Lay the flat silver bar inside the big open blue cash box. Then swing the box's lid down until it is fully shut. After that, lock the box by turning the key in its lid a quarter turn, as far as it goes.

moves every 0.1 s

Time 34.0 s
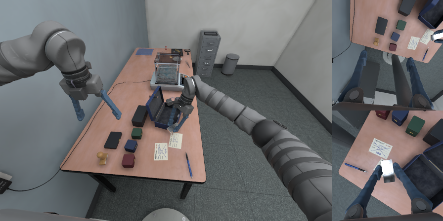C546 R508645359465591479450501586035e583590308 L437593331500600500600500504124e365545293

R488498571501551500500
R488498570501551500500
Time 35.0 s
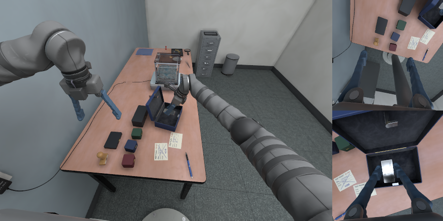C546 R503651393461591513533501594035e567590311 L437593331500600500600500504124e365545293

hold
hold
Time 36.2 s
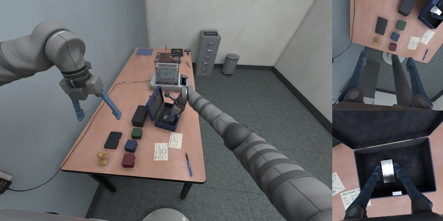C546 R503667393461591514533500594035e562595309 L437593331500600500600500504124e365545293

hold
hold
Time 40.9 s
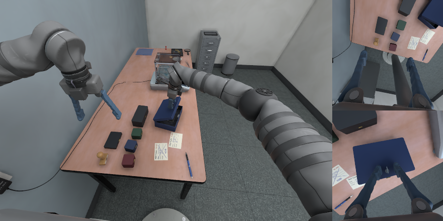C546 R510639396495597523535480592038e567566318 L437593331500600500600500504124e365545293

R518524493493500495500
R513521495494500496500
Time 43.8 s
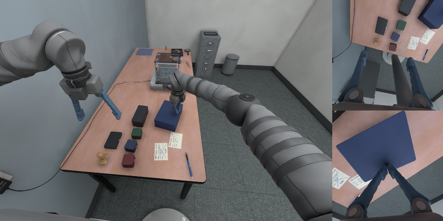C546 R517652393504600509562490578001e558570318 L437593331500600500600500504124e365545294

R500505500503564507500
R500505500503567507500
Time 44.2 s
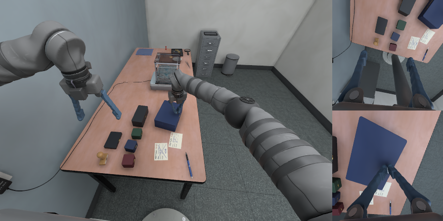C546 R517652393503600509599495516001e558573317 L437593331500600500600500504124e365545294

R500505500502553505500
R500504500502543504500
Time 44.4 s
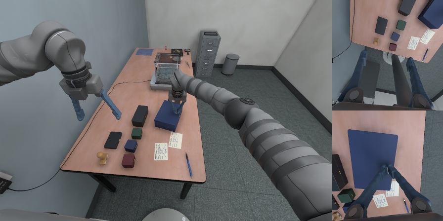C546 R517652393503600509600497493001e558574317 L437593331500600500600500504124e365545294

R500504500502531503500
R500504500501521502500
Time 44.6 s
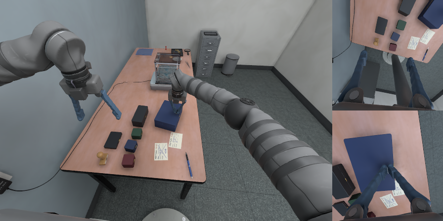C546 R517652393503600509595500470001e558574317 L437593331500600500600500504124e365545293

R500504500501512501500
hold
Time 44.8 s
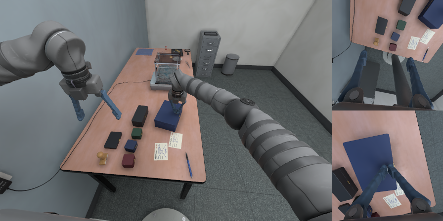C546 R517652393503600509594500466001e558574317 L437593331500600500600500504124e365545294

hold
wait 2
R500502500500501500514
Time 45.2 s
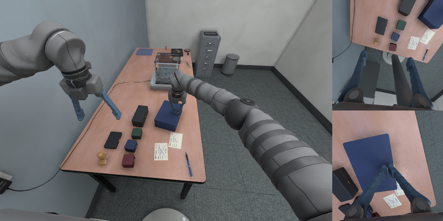C546 R517652393503600509594500465001e558574317 L437593331500600500600500504124e365545294

R500498500500500500526
R500487498
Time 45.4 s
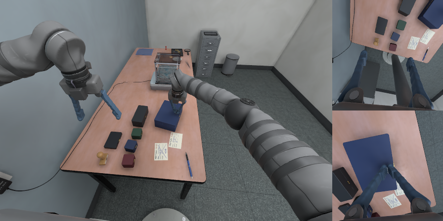C546 R517652393503600509594500466001e558574317 L437593331500600500600500504124e365545293

R500473496500501500534
R501456491e524481503
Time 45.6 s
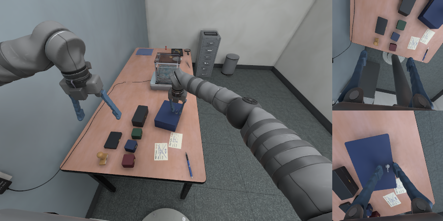C546 R517648392503600509594500466040e560572317 L437593331500600500600500504124e365545293

R503445485e530476503
R504443480
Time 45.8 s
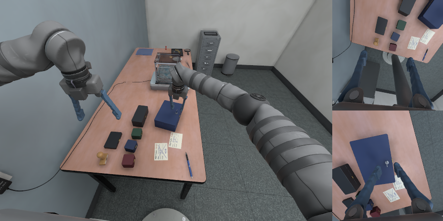C546 R518640390503599509594500465040e565569318 L437593331500600500600500504124e365545293

R506446478
R505459481
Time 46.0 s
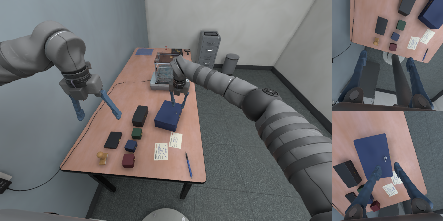C546 R518630387504599510594500465040e571564318 L437593331500600500600500504124e365545293

R504472486
R502485492
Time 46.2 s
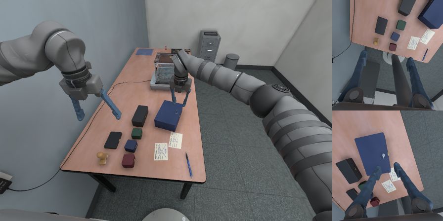C546 R519625384503599510594500465040e574561318 L437593331500600500600500504124e365545293

hold
hold
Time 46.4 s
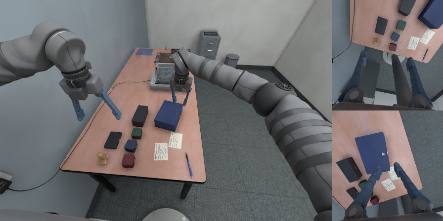C546 R519623384503599510594500465040e575560318 L437593331500600500600500504124e365545293

hold
hold
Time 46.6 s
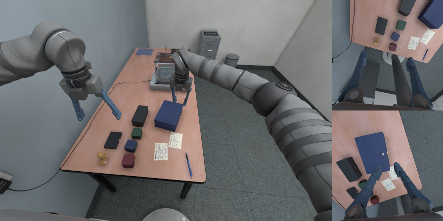C546 R519623384503600509594500465040e575560318 L437593331500600500600500504124e365545293

hold
hold
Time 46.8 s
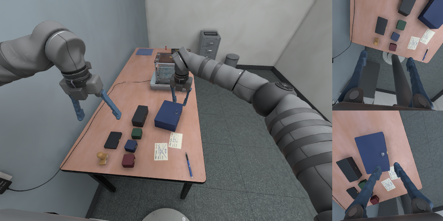C546 R519623383503600509594500465040e575560318 L437593331500600500600500504124e365545293

hold
hold
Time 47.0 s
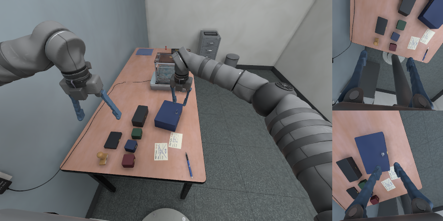C546 R519623384503600509594500465040e575560318 L437593331500600500600500504124e365545293

hold
hold
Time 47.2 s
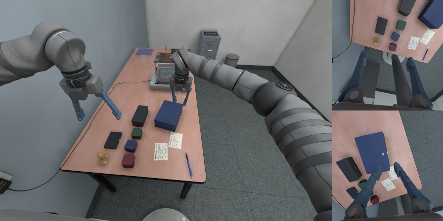C546 R519623384503600509594500465040e575560318 L437593331500600500600500504124e365545293

done
